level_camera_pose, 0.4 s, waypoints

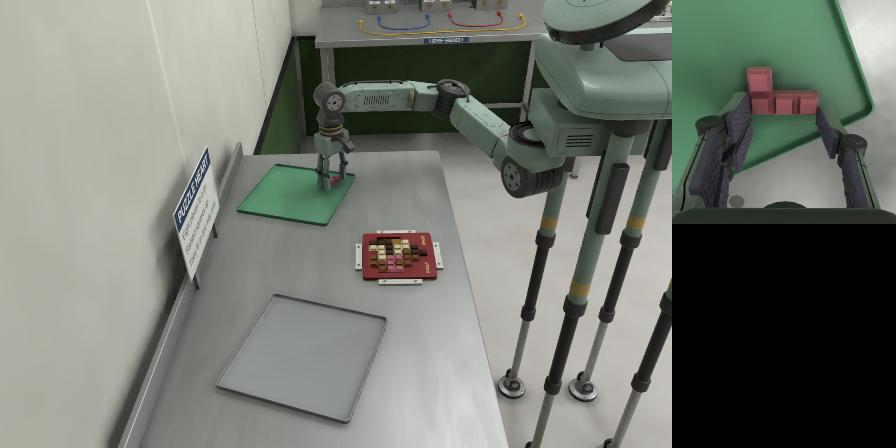R -46 827 1398, 0 100 0, 75 0 66, 58. Base. Camera 1712, -3 58 82, 100 5 0
R488707600500600500575500566058 B500500500

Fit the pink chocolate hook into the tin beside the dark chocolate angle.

R491702594484599507560504580056
